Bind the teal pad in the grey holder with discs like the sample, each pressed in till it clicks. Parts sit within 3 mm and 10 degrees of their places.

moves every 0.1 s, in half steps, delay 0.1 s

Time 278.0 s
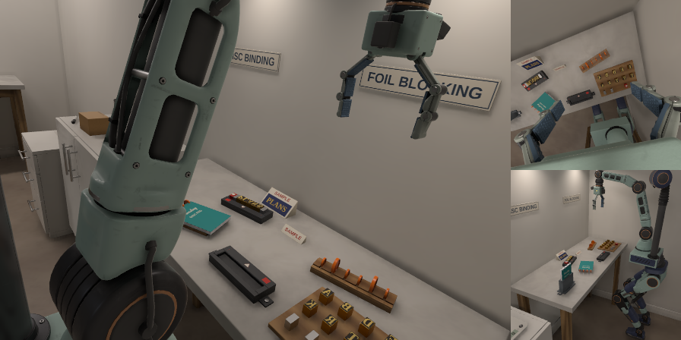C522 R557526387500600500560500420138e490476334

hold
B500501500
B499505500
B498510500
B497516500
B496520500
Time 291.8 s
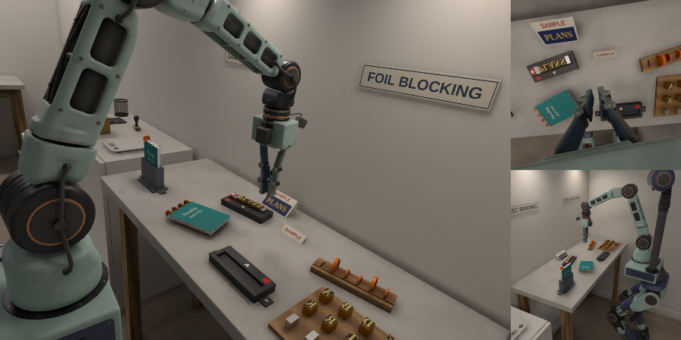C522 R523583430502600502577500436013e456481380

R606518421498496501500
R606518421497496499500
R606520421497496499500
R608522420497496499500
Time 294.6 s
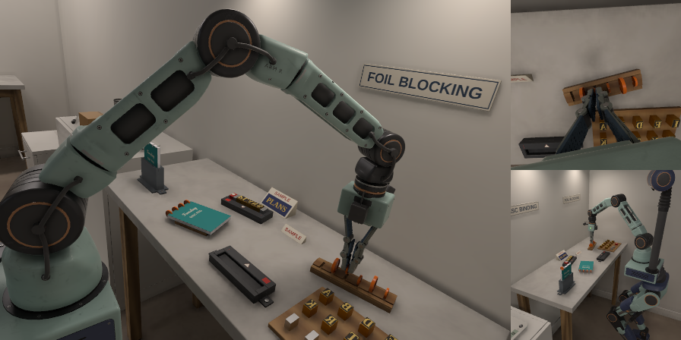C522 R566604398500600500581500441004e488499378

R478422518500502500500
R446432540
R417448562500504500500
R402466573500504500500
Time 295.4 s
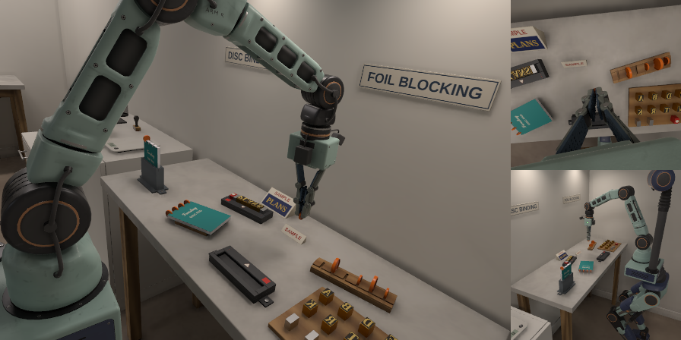C522 R530584424503600502577499437004e461482379

R395480577
R397482576500504500500
R398482578502504499500
R399482575502504499500
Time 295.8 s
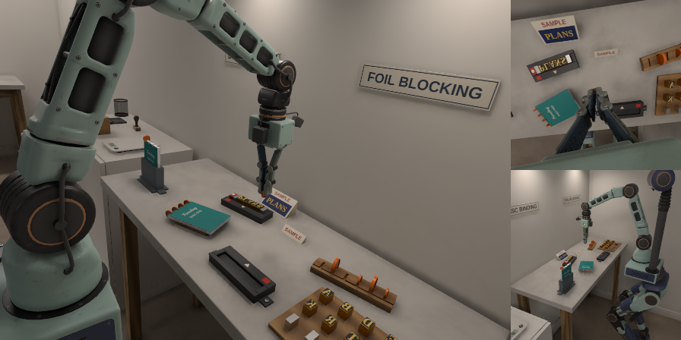C522 R510581439504600502576499434004e450478379

R399480575503504501500
R396480578503504501500
R397480576502506499500
R399482575
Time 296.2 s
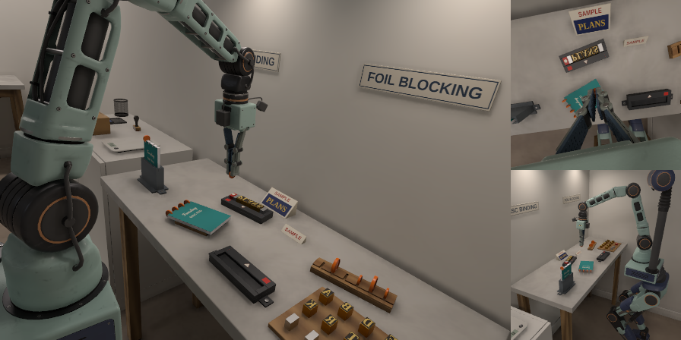C522 R485576457505600504573499431004e443477380

R396480578503504501500
R395482577503504501500
R399482575502504499500
R399482575502504499500
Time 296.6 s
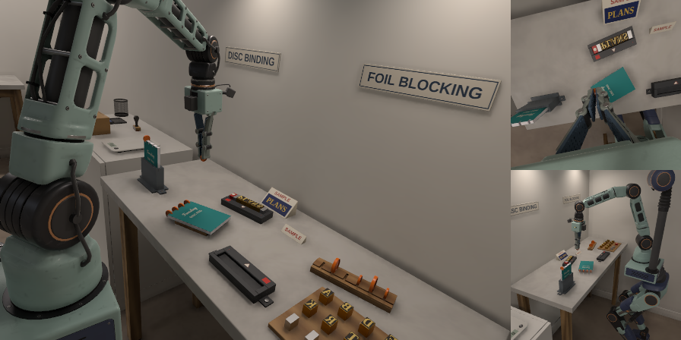C522 R462572473506600504571499429004e439479386

R398482578504504498500
R397484576504504498500
R395486577502504499500
R396492578503504501500
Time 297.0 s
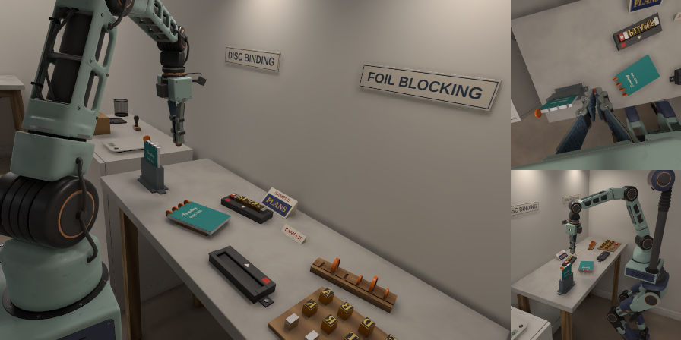C522 R439568490507600505568499427004e434483397

R398498578504504500500e462536563
R405506570504504498500
R418514559
R450522538
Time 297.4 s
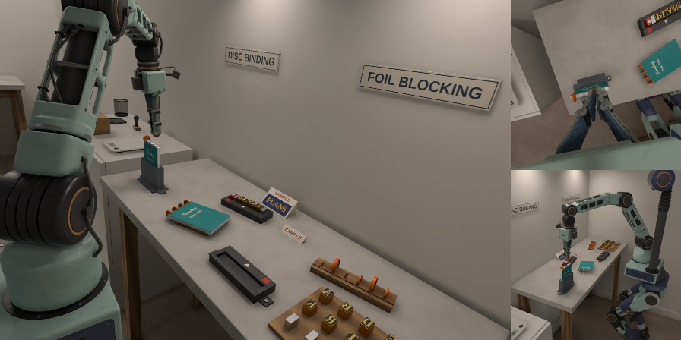C522 R422570502509599506566499425004e426492411

R478524518
R494514505
R498506501501500502500
hold
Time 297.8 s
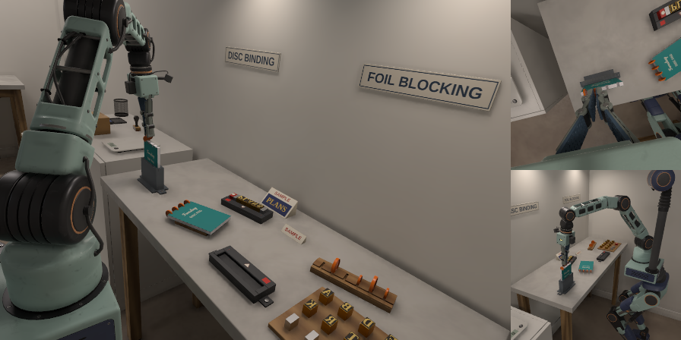C522 R418573505508599507566500425004e425494413

hold
hold
hold
R503508501
R503518501
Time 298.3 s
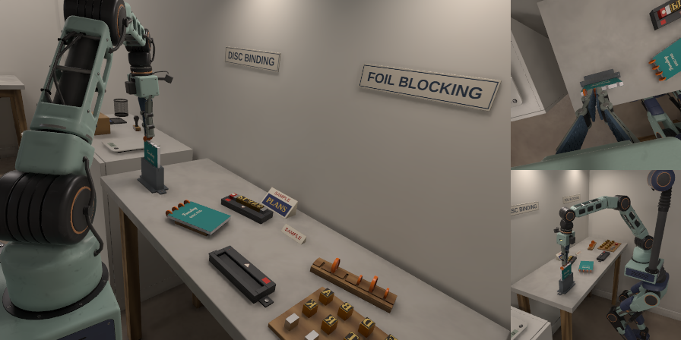C522 R419574504508599506566500425004e425494413

R503520501
R503516501
R502514499
R500514500
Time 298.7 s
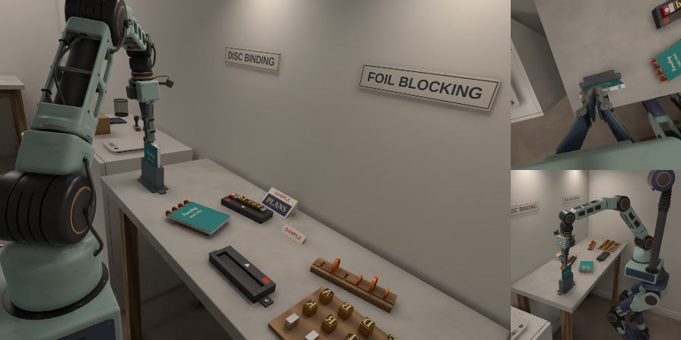C522 R419577505508599507566500425004e426495414

hold
R500512500
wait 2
R500508500
R500502500500500500510
R500500500500500500507
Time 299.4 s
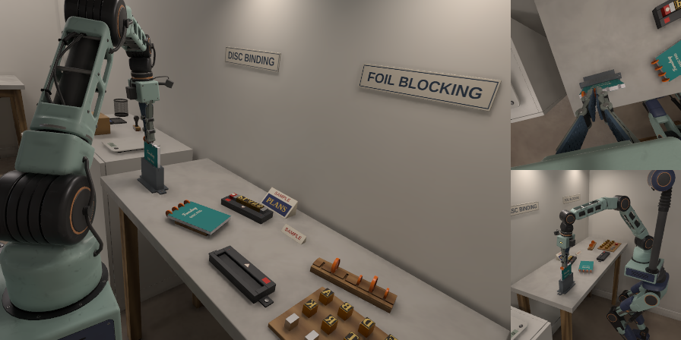C522 R419577505508599507566500425004e426494414

hold
hold
hold
R500492500
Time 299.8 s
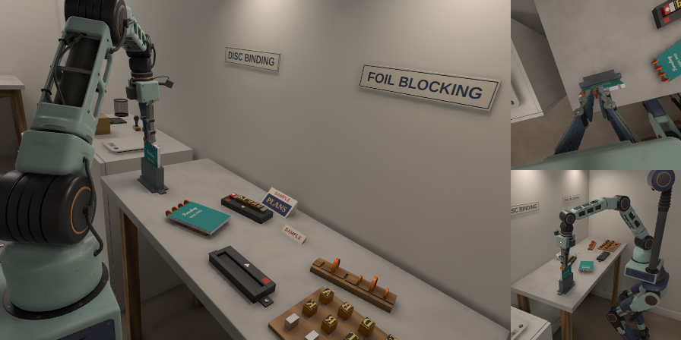C522 R419577504508599507566500425013e426494414

R500482500
R500470500
R504462498
R522458485
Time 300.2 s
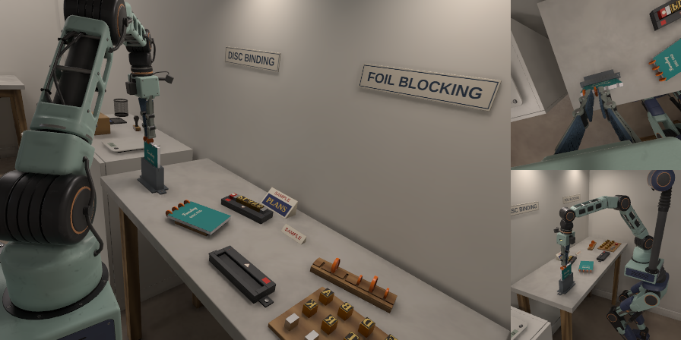C522 R420570504508599507566500425013e426494413

R546462466
R575480445498498501500
R597504430496496502500
R610516421496496502500
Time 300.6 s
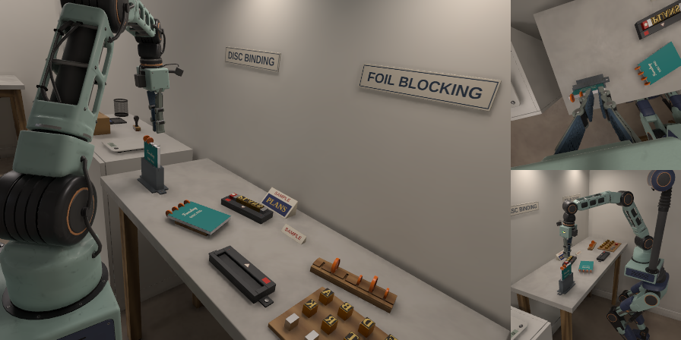C522 R437567492507600506568500426013e431486402

R609516419498496501500
R606518421498494501500
R608518420
R608518420496496502500
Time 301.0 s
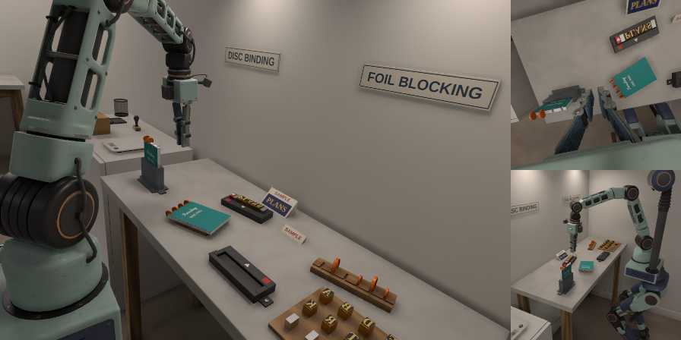C522 R458571477506600506570500429013e437480389

R608518420496496502500
R607518422498496501500
R605518423497496499500
R606518421497496499500
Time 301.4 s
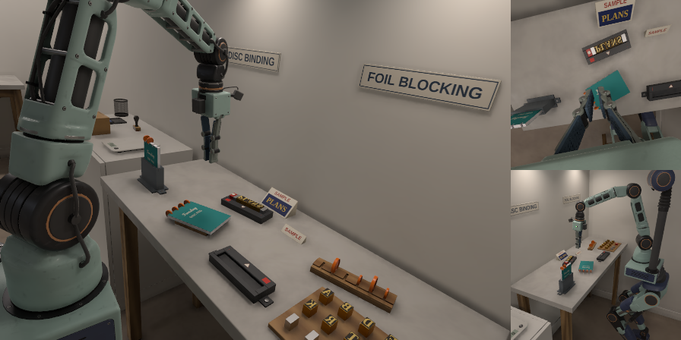C522 R481575460504600505572500431013e442478381

R608518420496496502500
R609518419496494502500
R607518422
R607518422497496499500
